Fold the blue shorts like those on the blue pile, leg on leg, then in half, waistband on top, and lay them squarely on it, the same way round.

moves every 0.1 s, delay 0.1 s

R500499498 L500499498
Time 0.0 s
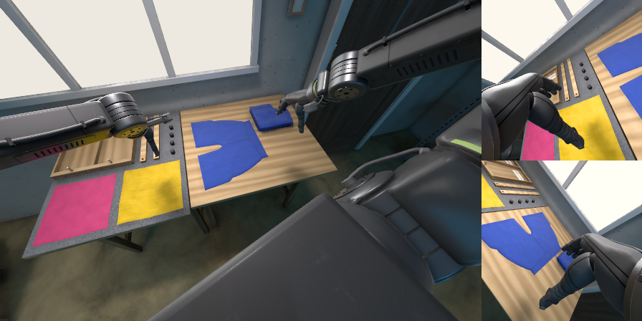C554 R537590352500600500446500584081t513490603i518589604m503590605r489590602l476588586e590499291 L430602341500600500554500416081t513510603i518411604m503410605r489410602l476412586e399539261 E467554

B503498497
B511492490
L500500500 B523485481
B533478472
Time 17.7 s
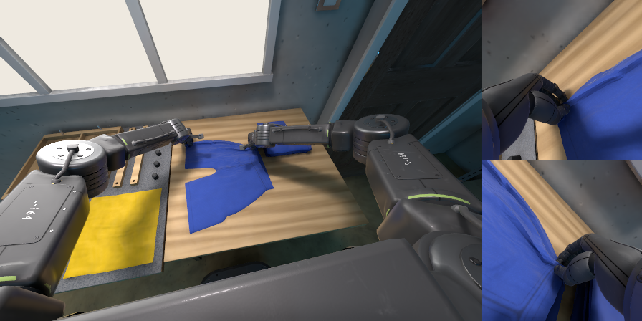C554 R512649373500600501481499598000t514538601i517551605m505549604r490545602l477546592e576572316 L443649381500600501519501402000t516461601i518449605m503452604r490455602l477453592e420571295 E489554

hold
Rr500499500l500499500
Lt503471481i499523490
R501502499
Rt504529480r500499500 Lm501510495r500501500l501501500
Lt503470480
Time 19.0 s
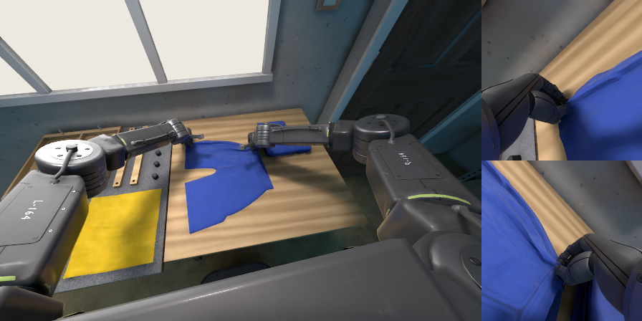C554 R512649373500600501480499598000t514539601i517551606m502547604r490543602l477545592e576572316 L443649380500600501519501402000t516462602i518450605m504453605r490457602l477456592e420571295 E489554

Le498523492
Le498530489
L500503499e501533487
Lm500511495e505534487
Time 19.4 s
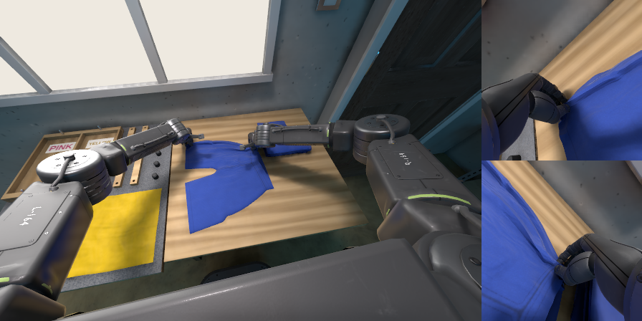C554 R512648373500600501480499598000t514539601i517551606m502547604r490543602l477545592e576572316 L443649380500600500519500402000t516461602i517449606m504453605r490457602l477456592e419578292 E489554

Le508534487
Le512533487
Li499525489r500501500e515532487
Li499526488l500501500e518530488
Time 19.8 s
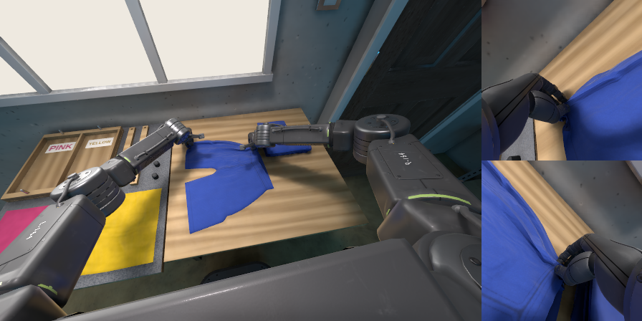C554 R512648373500600501480499598000t514539601i517551606m502547604r490543602l477545592e576572316 L443649380500600500519500402000t516461602i517449606m502457603r490458602l477456592e420586289 E489554

Lt503469479e522528489
Lm502507497r500501500e525526490
Le528524491
Lt503469478m501507496e531521492
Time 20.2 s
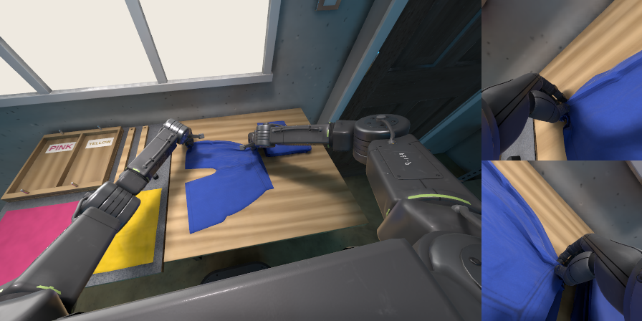C554 R512648373500600501480499598000t514539601i517551606m502547604r490543602l477545592e576572316 L443649381500600501519500402000t516460602i517449606m504457604r490459602l477457592e428597285 E489554

R501501498 L499500497501499501500e527519491
R502497497502500500500 L499492494502499501500e515517489
R502494496504500500500 L500483491504499502500
R502490494506499501500 L500475488506499502500i499528487l500501500
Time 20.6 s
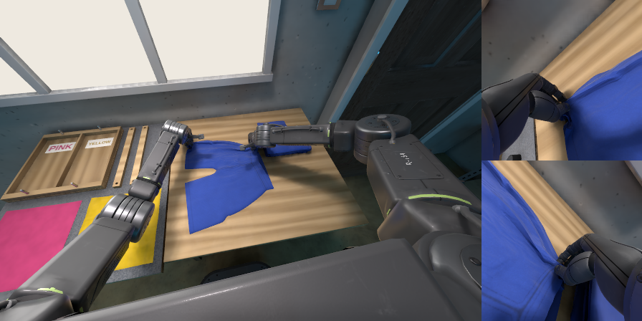C554 R512648372500600502480498598000t514539601i517551606m502547604r490543602l477545592e577572314 L443647379500600502520502402000t517459602i517448606m503460602r490459602l477457592e433603280 E489554

R501488492507499501500i500475488 L501472486507499502500e488512484
R501488492508500502500 L502473484508499502500r500501500e487511484
R502489492508500502500 L504475483508500502500
R502490492508500502500 L504477482508500501500
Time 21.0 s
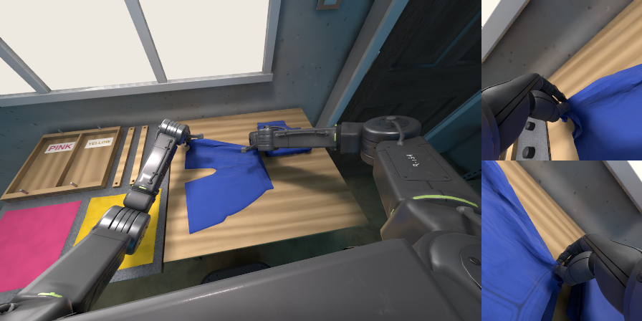C554 R513645371498600509480490598000t514539601i517551606m502547604r490543602l477545592e580572314 L444639375497599510521510403000t517459602i517448607m503460602r490459602l477458592e431606276 E489554

R502491491508500501500 L504478481507500501500
R502491490507500501500 L504479480507500501500
R501491490507499501500 L504479480507500501500
R502491490508499502500 L504480479507499502500
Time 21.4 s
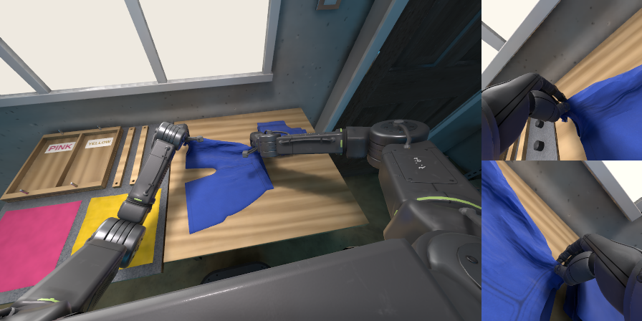C554 R513642369497598518480482596000t514539601i517552606m502547604r490543602l477545592e584572311 L445632370496598518520518404000t517459602i517448607m503460602r490460602l477458592e427610270 E489554

R502491490508499502500 L504481479508499502500
R502492490508500502500 L505481478508500502500
R502492490508500502500 L505482478507500501500
R501492489508500502500l500499500 L505483477507500501500
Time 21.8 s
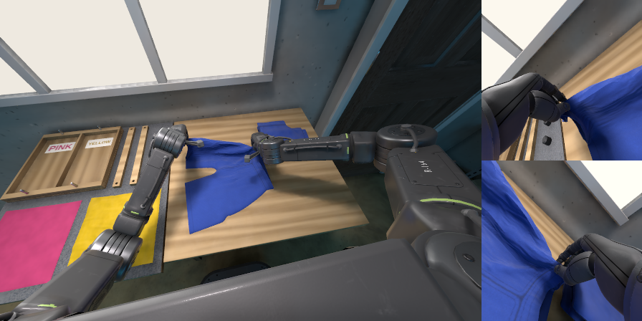C554 R514639366494596527480472594000t514539601i517552606m502548604r490543602l477545592e588574309 L447625363494596528520528406000t517459602i517448607m503460602r490460602l477458592e425615263 E489554

R502493488507500502500 L505483476507499502500
R502493488507499502500e507501495 L505484475508499502500
R502494488507499501500 L505485474508500502500
R502494487508499501500 L505485473507500502500
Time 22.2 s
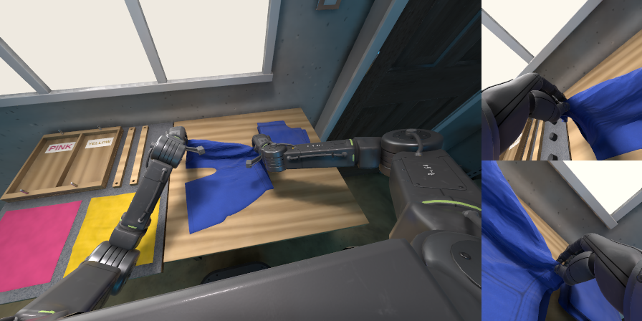C554 R514636362492593535480464591000t514539601i517552606m502548604r490543602l477544592e590575307 L448619356492593536520537409000t517459601i517448607m503460602r490460602l477458592e424618257 E489554

R503494487508500501500 L506486472507500501500
R503494487508500502500 L506487471507499501500
R503495486508500502500 L506489470508499502500e495506477
R503496486507500502500 L506490469508500502500
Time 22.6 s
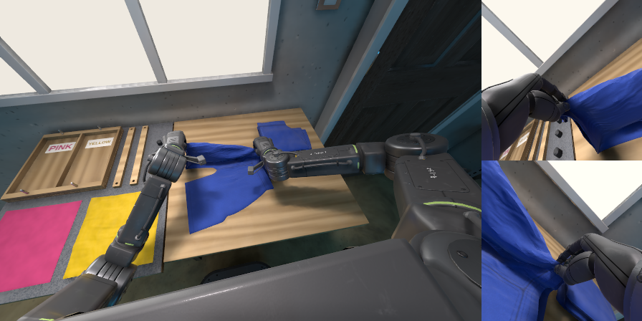C554 R515635359491590543480456588000t514539601i517552606m502548604r490543602l477544592e593576305 L450615347490590543520544413000t517458601i517448607m503460602r490460602l477458592e423620250 E489554

R503497485507500502500 L507494468508500502500
R502500486507499502500 L507500469507500502500
R502501488507499502500 L506505474506500501500
R501502492 L504504483
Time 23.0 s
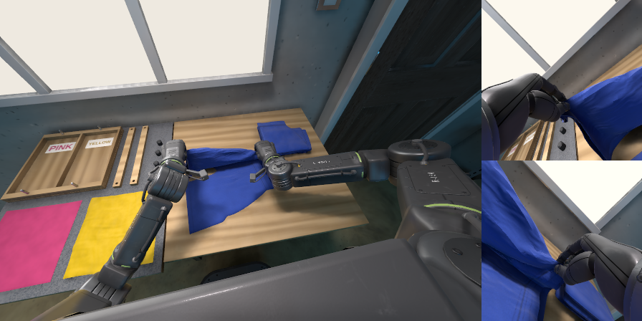C554 R516634355489586549481450584000t514539601i517552606m502548604r490543602l477544592e594578303 L452614339488586550519551416000t517458601i517448607m503460602r490460602l477458592e422622243 E489554

hold
R500500498
hold
hold
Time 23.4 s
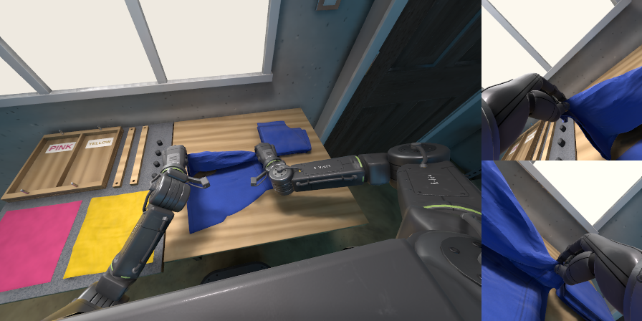C554 R516635354488585552481447583000t514539601i517552606m502548604r490543602l477544592e595579301 L453615336488585552519553417000t517458601i517448607m503460602r490460602l477458592e422623238 E489554

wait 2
L499500499
L499501499
hold
L499500499
hold
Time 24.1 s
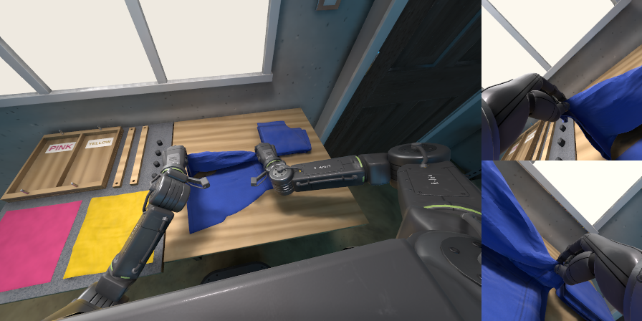C554 R516635354488585552481447583000t514539601i517552606m502548604r490543602l477544592e595579302 L453615336488585552519553417000t517458601i517448607m503460602r490460602l477458592e422623238 E489554

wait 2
R500500495502500500500 L502502491502499501500
R500500492503500500500 L503505483503499501500
R500502489504500500500 L505509477504499501500
R501503489 L505512476
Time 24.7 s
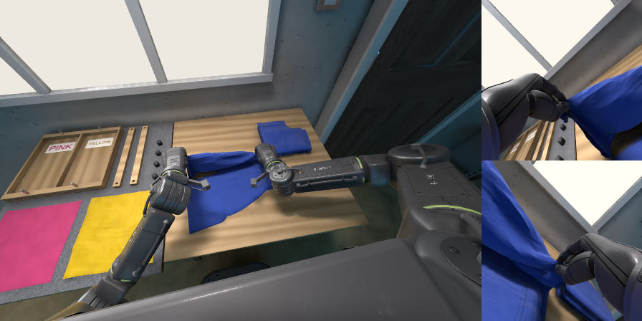C554 R517635353488584553481445582000t514540601i517552606m502548604r490543602l477544592e595580301 L453616333487584553519555418000t517458601i517448607m503460602r490460602l477458592e422624233 E489554

R501504490503500501500 L505513477503500501500
R502505490503500501500 L504514479503500501500
R502505491503500501500 L504515480503500501500
R502505491503500500500 L504515480503500500500e499499476
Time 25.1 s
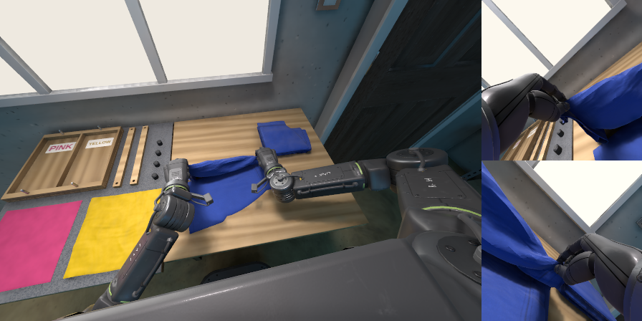C554 R517636350487582556481443580000t514540601i517552606m502548604r490543602l477544592e595582300 L455620327486582556519557420000t517458601i517448607m503460602r490460602l477458592e422624226 E489554

R502505491503500500500 L505515480503499500500t502471479e499498477
R501505491 L504515481e499498478
R501505491502499501500 L504516481502500501500i499529486
R501506491502499501500e502510492 L504516482502500501500m501505497
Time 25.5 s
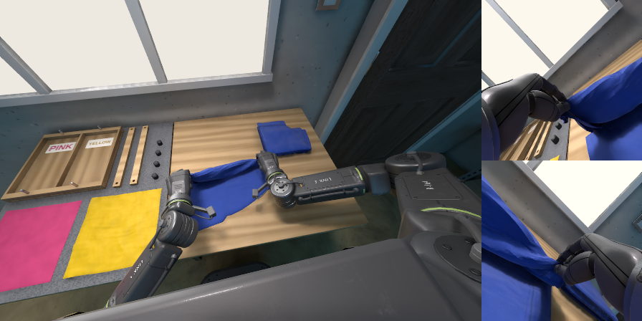C554 R517638348487580558481440578000t514540601i517552606m502548604r490543602l477544592e596584298 L456626320486580558519560422000t517458601i517448607m503460602r490460602l477458592e422623217 E489554

R502506492503499501500e503511490 L504516482503500501500
R502506492e503512489 L504517482
R502506492503500501500e502511490 L504517482503499500500
R501507492503500500500e501511490 L504518483m500506497
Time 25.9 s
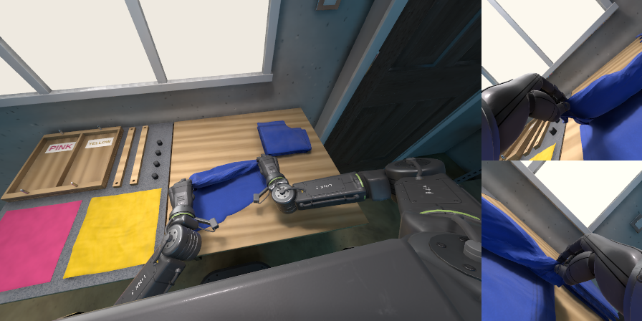C554 R518640346486579560481438576000t514540601i517552606m502548604r490543602l477544592e597586296 L457630315485578560518562424000t517458601i518448607m504459602r490460602l477458592e422623211 E489554

R501507492503500500500e501511490 L504518483503499501500
R501507492503499500500e501510490 L503520483
R501507492503499501500e501510490 L503521483503500501500t502471479
R502507492m502490495e501509491 L503520484
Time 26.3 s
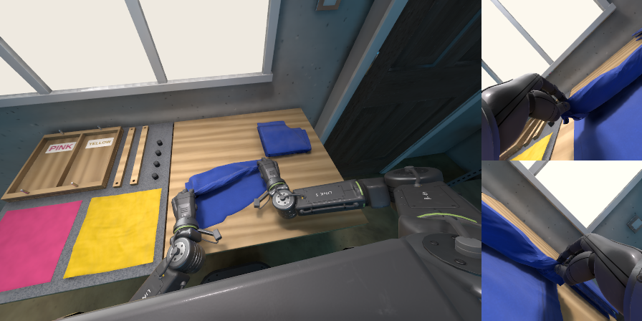C554 R518642343485577563481436574000t514540601i517552606m502548604r490543602l477544592e597591292 L458637310484576562519565426000t517458601i518447607m503462602r490460602l477458592e423621204 E489554

R501505494502500501500e501507493 L503515488
hold
hold
R500500499
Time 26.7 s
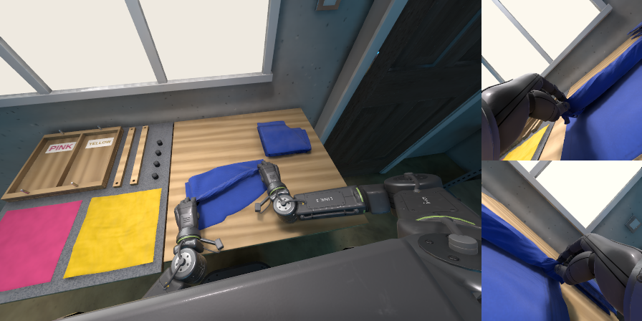C554 R519644342484575564481434573000t514540601i517552606m503548605r490543602l477544592e597592291 L459642307484575564519566427000t517458601i518447607m503462601r490460602l477458592e423620202 E489554

hold
hold
R500500498 L499500496501500500500
R500501497e501504495 L498502494
R500502496501500500500e501507492 L498504491502500500500
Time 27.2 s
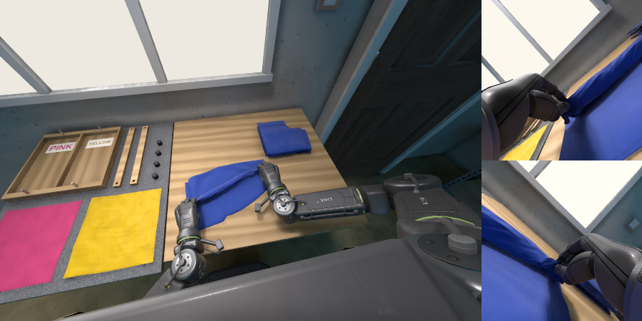C554 R519644341484575564482434573000t514540601i517552606m503548605r490543602l477544592e597593290 L459642306484575564518566427000t517458601i518447607m503462601r490460602l477458592e423620201 E489554

R500502495502500500500e501508491 L497505490502500500500
R500503495e501508491 L498506489502500501500
R499503495502500501500e500508491 L498506490502500501500
R499504496502500501500e500508491 L498507491502500501500
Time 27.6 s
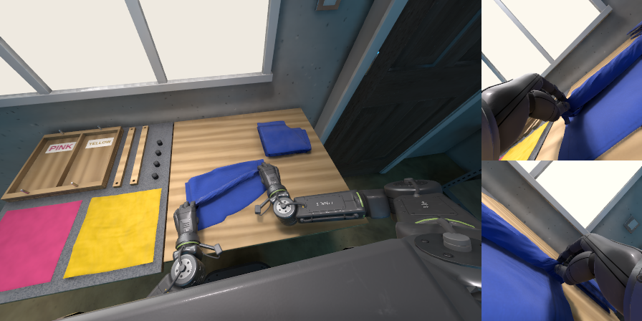C554 R519645340484574565482433572000t514540601i517552606m503548605r490543602l477544592e598595287 L459644303483574565518567428000t517458601i518447607m503462601r490460602l477458592e422619199 E489554

R500503496502500501500e500507492 L498507492502500501500
R500503497 L498507494502500500500
R500503497502500500500 L499506495
L499504497501500500500
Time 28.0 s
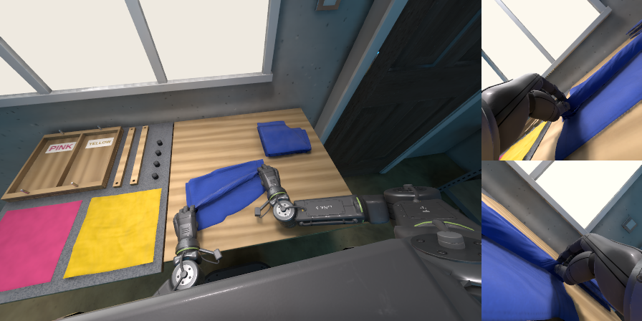C554 R519646339483573566482432571000t514540601i517552606m503548605r490543602l477544592e598597285 L458646301483572567518569430000t517458601i518447607m503462601r490460602l477458592e421618198 E489554

hold
L500501499
hold
hold
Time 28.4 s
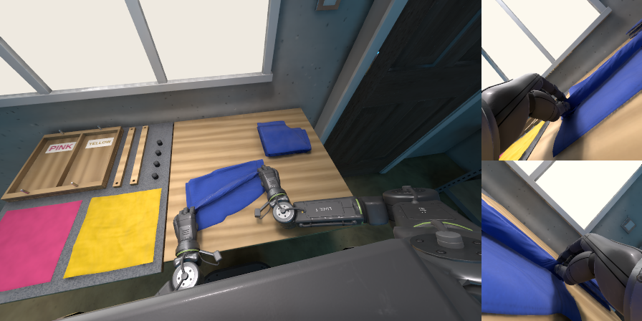C554 R519647339484572567482431570000t514540601i517552606m503548605r490543602l477544592e597597285 L458647301483572567518570430000t517458601i518447607m503462601r490460602l477458592e421618198 E489554

hold
R500498499t503525484i499476490m501491496l500501500 L500498498t501474483i498527488m501502499r500499500
R500497498t501512494i500485495m501496498r500504500l500504500 L500497497t499487493i499519493m500498501r500497500l500497500
R500497497t499494502i500496498m501502500r500508500l499507500 L500497497t496508501i499505497m500489503r500489500l500491500
R500496497t498489503i499499499m500503500l500506500 L500497497t495511503i499505498m500492503r500493500l500494500
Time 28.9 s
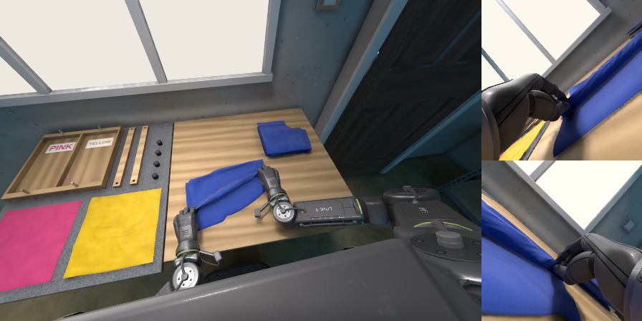C554 R519646339484572567482431570000t515539601i518551606m503548605r490545602l477546592e597597285 L458646300483572567518570430000t517458602i518447607m503460602r490458602l477457592e421618197 E489554

R500496497t497483503i499504499m500507500r500508500l500508500 L500497497t495518503i500500498m500486503r500491500l500491500
R500496497t498488502i500503500m500503500r500503500l501504500e503501495 L500496496t495514503i500501499r500497500l500495500
R500496496t499491500i500506500m500506500r500506500l500507500 L500496496t496517501i500494500m501486501r500492500l500491500
R500496496t500498500i500503500m500502500r500503500l500504500 L500496496t497510500i500497500m500497500r500497500l500497500
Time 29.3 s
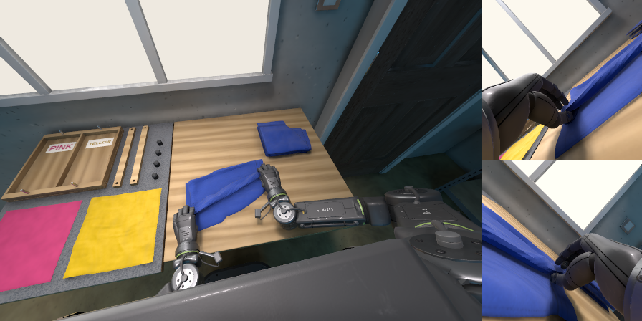C554 R519645338483572567482431570018t512523604i518554605m504554605r490554602l477555592e598597284 L458645300483572567518569430018t512477605i518448605m503444605r490448602l477446592e421617197 E489554

R501496497t500497500i500505500m500505500r500506500l500506500 L500496497t498513499i500493500m500496500r500493500l500493500
R501496497r500503500 L501496497t499508499i500497500m500501500r500497500l500497500
R500496497t500496500i500505500m500505500r500505500l500505500 L501497497t500509499i500494501m500496500r500494500l500494500
R500496496t500498500i500502500m500502500r500502500l500502500 L501497496i500495500r500495500l500495500
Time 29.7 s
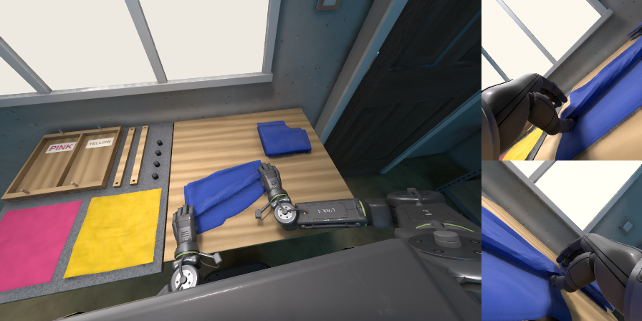C554 R519644337484572567482431570027t512520604i518559605m503559605r490559602l477561592e599597283 L458644299483572567518570430032t511486604i518442605m504441606r490442602l476440592e421617196 E489554

R500496496t501495500i500505500m500504500r500505500l500504500 L500497496t501507500i500494500m500495500r500494500l500494500
Rt501497500i500502500m500502500r500503500e503501495 L500496496m500496500
R500496497t500494500i500505500m500505500r500505500l500505500 L500496497t501506500i500496500m500496500r500496500l501496500
R500496497t500497500i500502500m500502500r500502500l500502500 L500496497t501505500i500496500m500496500r500496500l501496500
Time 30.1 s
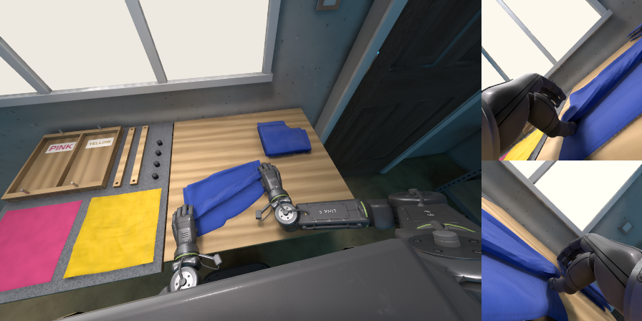C554 R519643337484572567482431570035t513516604i518563605m503563605r490564602l477566592e599597282 L459643298483572567518569430043t512492604i518436605m504436606r490435602l477434592e421617195 E489554

R500496497t500495500i500505500m500505500r500505500l500505500 L500497497t501505500i500496500m500496500r500496500l500496500
R500496497 L500497497t501503500
Lt500501500
R500498498r500501500 L500498498t500499500
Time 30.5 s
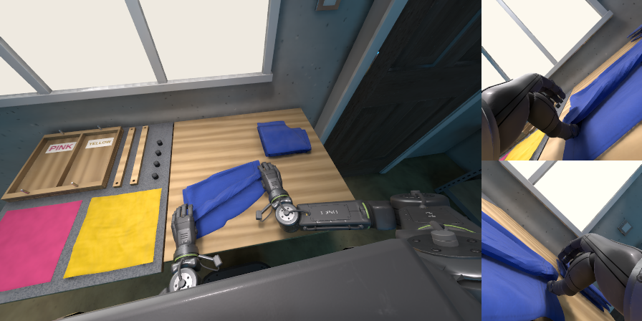C554 R519642336484572567482431570044t513511604i518568605m503568605r489569602l476570592e600597282 L459642297483572567518570430050t513495604i518432605m503432606r490432602l477430592e421616195 E489554

Lt500498500
Lt500497501
Lt499497501
Lt499497500
hold
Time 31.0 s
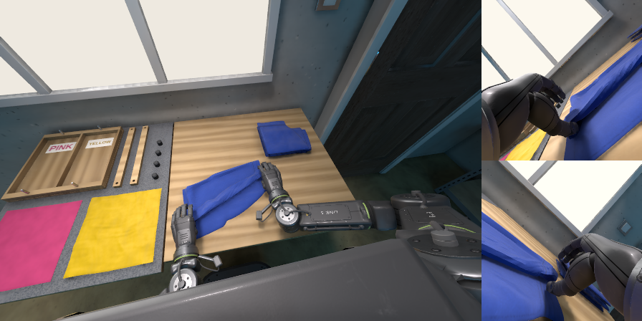C554 R519642336484572567482431570045t513511604i518568605m503568605r489569602l476570592e600597282 L459642297483572567518570430047t513491605i518432605m503432606r490432602l477430592e421616194 E489554

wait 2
R500495498499500500500t500498500i500501500m500501500r500501500l500501500 L500496498499500500500t500501500i500498500m500499499r500499500l500499500
R500491497497499500500t500497500i500503500m500503500r500502500l500502500 L500491498498500499500t500502500i500497500m500497499r500497500l500497500
R501486497496500499500r500503500l500503500 L500486497496500499500t500503500i500497500m500497500
R501483497495500499500t500498500 L500483498495500498500
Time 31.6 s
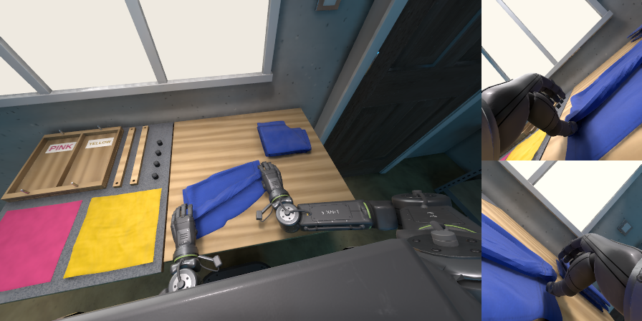C554 R519641335483573566482432571048t513509604i518570605m503570605r489570602l476572592e601596282 L459640297483573566518568429049t513491604i518430605m503430605r490430602l476427592e421616194 E489554

R500481498494500499500t500497500i500503500m500503500r500503500l501500500 L500481499494500498500t500503500i500497500m500497500r500497500l501498500
R500480499493500498500l501501500 L500481502494500498500i500498500m500498500
R500480500493500498500t500496500i500504500m500504500r500504500l501502500 L499481505493500498500t500504500i500496500m500496500r500496500l500497499
R499481501493500498500t500498500i500502500m500502500r500502500 L498481507493500498500t500502500i500498500m500499500r500498500
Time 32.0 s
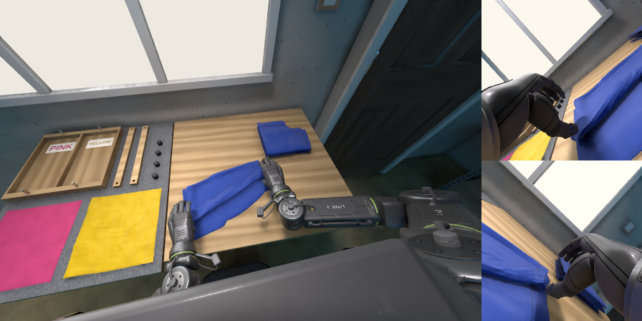C554 R520635335485578561481437576054t512506604i518573605m503573605r489573602l477574592e603592283 L459635297485578561519563425054t512494604i518427605m503427605r490427602l477425592e421616194 E489554

R499482503493500498500t500495500i500504500m500504500r500504500l500504498 L497482510493500498500t500505500i500496500m500496500r500496500l500496499
R499484505493500498500t500498500i500502500m500502500r500502500l499503499 L497483512493500498500t500502500i500499500m500498500r500498500l500498500
R498485506493500499500t500495500i500504500m500504500r500504500l499506498 L497485514493500499500t500505500i500496500m500495500r500496500l500497499
R498487506494499499500t500498500i500502500m500502500r500502500l499504499 L497486515494500499500t500502500i500498500m500498500r500498500l500499500
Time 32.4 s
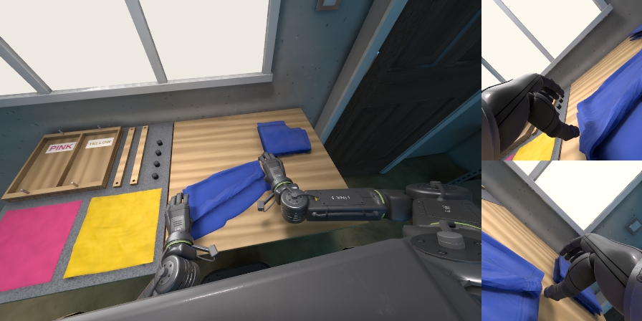C554 R519629336486583554480444580062t512502604i518576605m503576605r489577602l477576591e604589285 L458629300486583555521556420062t512498604i518424605m503424605r489423602l477422591e422619199 E489554

R498488506495499499500t500496500i500504500m500504500r500504500l500504498 L497488515495500499500t500504500i500496500m500496500r500496500l500497499
R498491506496500499500 L497491514496500499500m500498500
R498494504497500499500 L497494509497500499500
hold
